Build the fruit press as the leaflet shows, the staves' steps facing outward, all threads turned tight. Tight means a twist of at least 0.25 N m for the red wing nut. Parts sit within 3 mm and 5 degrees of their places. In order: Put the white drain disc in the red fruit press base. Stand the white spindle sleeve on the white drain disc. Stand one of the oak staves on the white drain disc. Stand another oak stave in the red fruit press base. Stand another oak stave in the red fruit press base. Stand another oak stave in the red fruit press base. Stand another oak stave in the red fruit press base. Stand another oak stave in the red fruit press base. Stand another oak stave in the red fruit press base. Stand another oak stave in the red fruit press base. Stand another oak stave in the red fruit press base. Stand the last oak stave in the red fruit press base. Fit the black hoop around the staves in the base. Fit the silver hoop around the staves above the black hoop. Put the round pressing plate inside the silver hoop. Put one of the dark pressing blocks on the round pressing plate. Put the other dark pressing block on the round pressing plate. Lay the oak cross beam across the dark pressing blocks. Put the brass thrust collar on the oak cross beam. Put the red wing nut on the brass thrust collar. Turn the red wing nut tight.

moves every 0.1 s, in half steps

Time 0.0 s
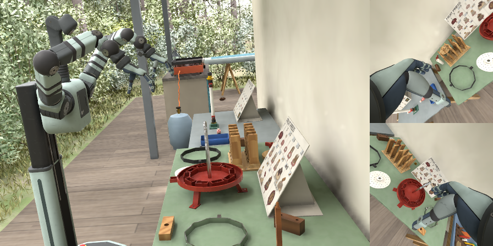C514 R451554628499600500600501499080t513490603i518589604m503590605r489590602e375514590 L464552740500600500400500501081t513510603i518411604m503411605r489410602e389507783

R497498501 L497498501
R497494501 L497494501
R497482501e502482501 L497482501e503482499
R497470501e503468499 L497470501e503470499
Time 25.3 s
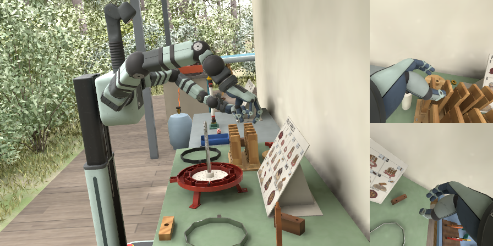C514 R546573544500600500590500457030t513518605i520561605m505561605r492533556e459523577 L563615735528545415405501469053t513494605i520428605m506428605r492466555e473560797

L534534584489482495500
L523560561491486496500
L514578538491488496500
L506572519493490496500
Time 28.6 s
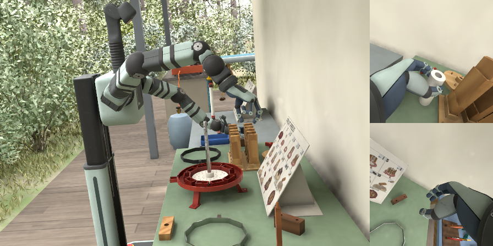C514 R546573544500600500590500457030t513518605i520561605m505561605r492533556e459523577 L572647752543533416411500454030t513483604i520441605m505440605r492466554e478588783

Lt501479495i499509498m500509497r500500497
Li499510498m500510497
Lr500500498
L500494500m499510497r500500498
L500478500r500500498
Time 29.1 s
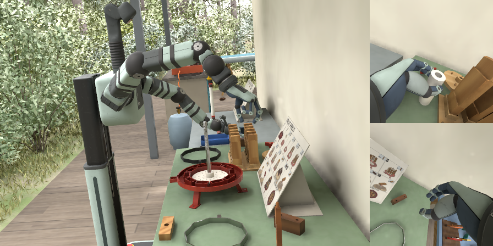C514 R546573544500600500590500457030t513518605i520561605m505561605r492533556e459523577 L572647752543533416411500454028t513482604i520442605m506440605r492466551e478587783

L497456501e494468526
L496426503500502500500r500500498
L497400501500506500500
L497382496500510500500
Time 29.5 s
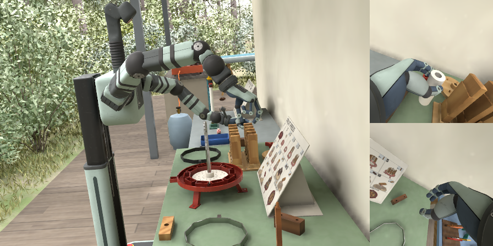C514 R546573544500600500590500457030t513518605i520561605m505561605r492533556e459523577 L572635752543533416411500455028t512482604i520442605m505441605r492466549e476575792

L495374488500514500500t502480495r500499498
L490372479500518500500
L485378468500520500500
L475398447500520500500
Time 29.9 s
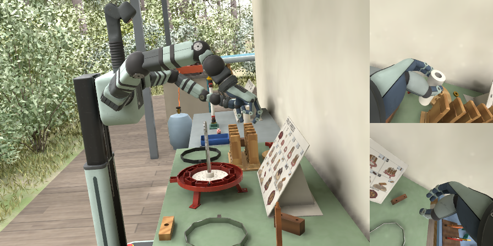C514 R546573544500600500590500457030t513518605i520561605m505561605r492533556e459523577 L569605747531533411406500467028t512482604i520442605m505441605r492465547e470559799

L465420427500522500500r500499500e489468508
L457442407500524500500
L453458393500524500500
L451462388500526500500
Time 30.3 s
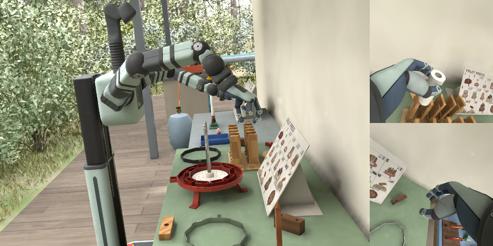C514 R546573544500600500590500457030t513518605i520561605m505561605r492533556e459523577 L562593731518533408402500481028t512482604i520442605m505441605r492464547e469552800

L449464387500526500500
L449464387500526500500
L448464389500528500500
L449464387500528500500
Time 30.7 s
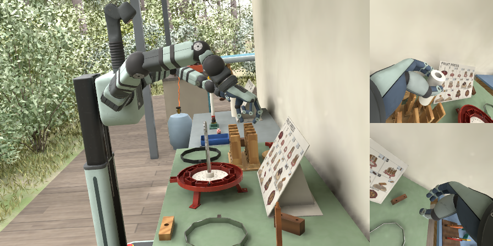C514 R546573544500600500590500457030t513518605i520561605m505561605r492533556e459523577 L549584703497534406400500503028t512482604i520442605m505441605r492464547e475547794

L449464387500526500500e539480457
L449464387501526498500e543486450
L448464389500526500500
L448464389500526500500
